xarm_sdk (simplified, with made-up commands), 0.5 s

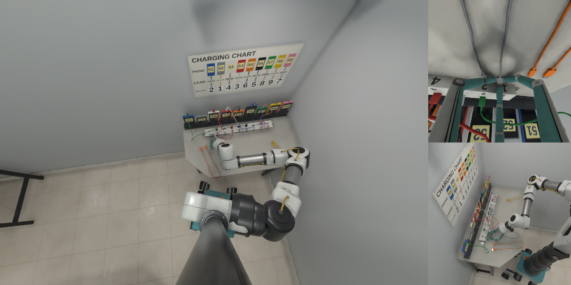R 462 98 17, 51 36 -78, -18 93 31, 23, tips 0 -18 199, 16 9 199, -16 9 199. Base. Camera 37 5 1078, 35 7 -93, 20 -98 0
arm.set_servo_cartesian([462.1, 98.3, 16.8, 158.3, 32.5, 178.8])
arm.set_gripper_position(111)
arm.move_thumb(0.0, -17.6, 199.2)
arm.move_index(15.6, 8.8, 199.3)
arm.move_middle(-15.6, 8.9, 199.5)
base.move(0.0, 0.0, 0.0)

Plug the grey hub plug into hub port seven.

arm.set_servo_cartesian([461.9, 98.5, 15.0, 158.3, 32.3, 178.8])
arm.set_gripper_position(20)
arm.move_thumb(0.0, -9.3, 197.4)
arm.move_index(5.2, 2.5, 195.8)
arm.move_middle(-4.8, 2.9, 196.5)
base.move(0.0, 0.1, 0.0)
